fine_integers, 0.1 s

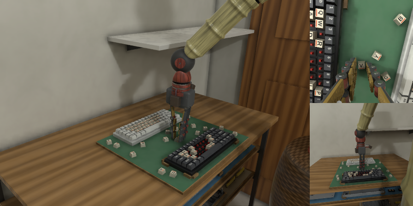R 465 303 39, 0 0 -100, 94 35 0, 22. Camera -173 912 512, 73 -57 -37, -61 -79 2
46454,30291,3913,-17825,-25824,-41,2200

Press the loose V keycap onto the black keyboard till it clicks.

46443,30351,3776,-17829,-25820,-45,2200
